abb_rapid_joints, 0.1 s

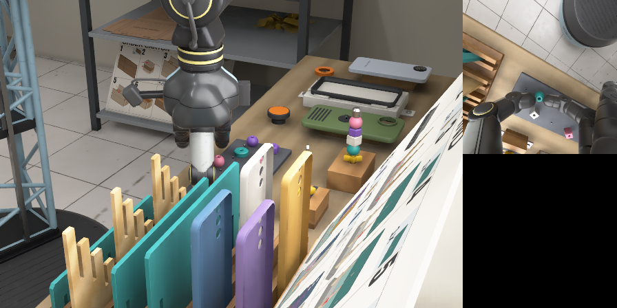R joints 10 48 16 115 -33 22 -106, 641 37 19, 0 0 -100, -75 66 0, 12, tips 0 -19 158, 30 119 162, 0 16 160, -30 118 163. Torso joints 524. Camera 1310 -550 531, -64 61 -47, 69 72 0
MoveAbsJ [9.8,47.8,16.4,114.5,-33.5,22.5,-105.5], vmax, fine, tool0;
g_MoveTo 11.6;
Set_thumb [0.0,-19.3,157.7];
Set_index [30.3,118.6,162.4];
Set_middle [0.0,15.6,159.7];
Set_ring [-30.3,117.8,163.0];
Set_torso [524.1];

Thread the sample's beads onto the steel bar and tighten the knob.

MoveAbsJ [10.7,46.3,17.7,114.6,-32.8,24.1,-106.2], vmax, fine, tool0;
g_MoveTo 0.0;
Set_thumb [0.0,-16.7,156.8];
Set_index [30.3,115.0,165.1];
Set_middle [0.0,12.9,158.5];
Set_ring [-30.3,115.3,164.6];
